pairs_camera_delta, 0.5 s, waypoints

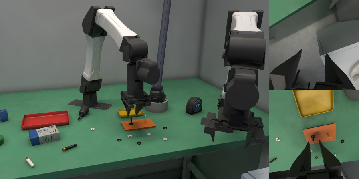R -9 86 957, 1 95 30, 96 -10 28, 30. L 245 131 660, -2 94 33, 94 13 -30, 75. Camera 443, 1 -95 -32

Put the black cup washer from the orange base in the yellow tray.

R: position x=-2 y=+33 z=+9 rotation rx=+1.1 ry=-0.6 rz=+0.9 grip=-6
